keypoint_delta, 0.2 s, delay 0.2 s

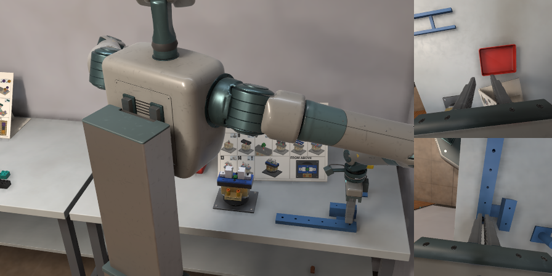R 426 1125 1299, 0 100 0, 21 0 98, 7. L -85 1041 1652, 0 100 0, 23 0 97, 42. Base. Camera 2019, -2 52 85, 100 4 0

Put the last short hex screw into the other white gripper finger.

R445453523501500507498500493 L500500500 B500500500
